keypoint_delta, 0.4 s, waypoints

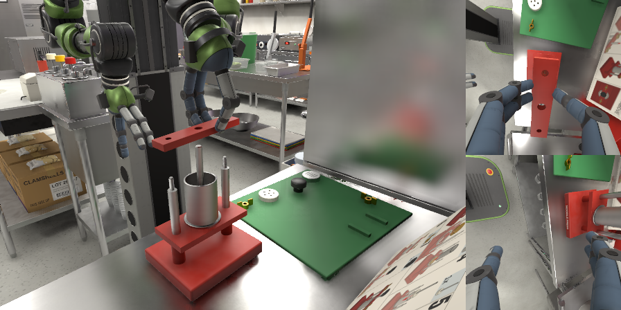R -233 270 698, 28 90 -32, 59 -43 -69, 126, tips 0 -75 146, 12 74 147, -12 74 147. L -39 160 532, 0 100 1, 69 1 -72, 28, tips 0 22 145, 12 -23 146, -12 -23 147. Camera 1307, -1 39 92, 100 1 0

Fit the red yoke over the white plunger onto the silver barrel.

R500500501500500498501499500i500500500m500500500 L498509499489499509510500488t500480492i500515494m500516494
